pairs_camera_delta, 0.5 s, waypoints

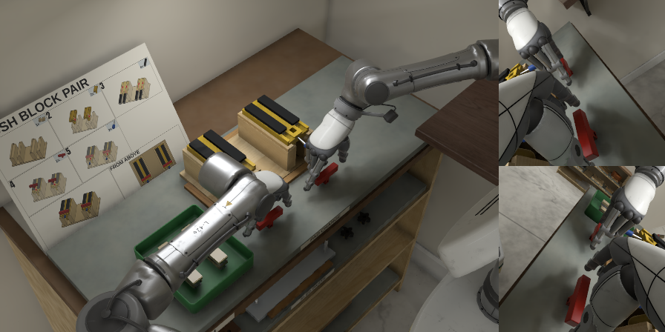R 175 15 1429, 1 67 74, -76 49 -43, 73, tips 9 -10 133, 17 112 134, 7 47 80, -11 43 71. L 44 109 1346, 1 67 74, -70 53 -47, 72, tips 9 10 133, 16 -109 135, 7 -47 80, -11 -43 71. Base. Camera 1127, -1 -67 -74

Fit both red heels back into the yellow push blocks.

R: position x=+0 y=+0 z=+0 grip=-27 thumb thumb_x=+3 thumb_y=+18 thumb_z=+1 index index_x=+0 index_y=-21 index_z=+1 middle middle_x=+0 middle_y=+0 middle_z=+1 ring ring_x=+0 ring_y=+0 ring_z=+0 | L: position x=+0 y=+0 z=+0 grip=-25 thumb thumb_x=+3 thumb_y=-18 thumb_z=+1 index index_x=+0 index_y=+16 index_z=+0 middle middle_x=+0 middle_y=+0 middle_z=+1 ring ring_x=+0 ring_y=+0 ring_z=+0 | base forward=+0 left=+0 turn_left=+0.0
